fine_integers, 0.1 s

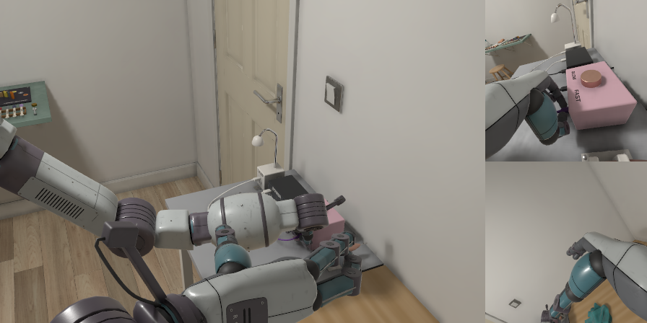R 628 -307 612, 30 92 -26, 95 -31 2, 119, tips 21 -14 152, 30 130 154, 6 130 155. L 816 382 33, 24 16 -96, 49 -87 -2, 0, tips 19 -44 132, 26 -73 137, 9 -55 78. Base. Camera 540 -753 994, 8 85 -51, 99 -10 -1
62813,-30652,61166,-16538,-12258,-12837,11900,2133,-1358,15191,2994,12956,15361,576,13024,15452,81567,38204,3295,-29208,-7623,-4254,9,1861,-4393,13190,2648,-7349,13697,892,-5536,7829,0,0,0

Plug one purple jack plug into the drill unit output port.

62837,-30652,61164,-16541,-12256,-12837,11900,2125,-1353,15192,2996,12954,15362,572,13023,15453,81118,37970,3993,-29224,-7607,-4201,265,1861,-4093,13090,2648,-7548,13597,890,-5538,7819,1,3,1
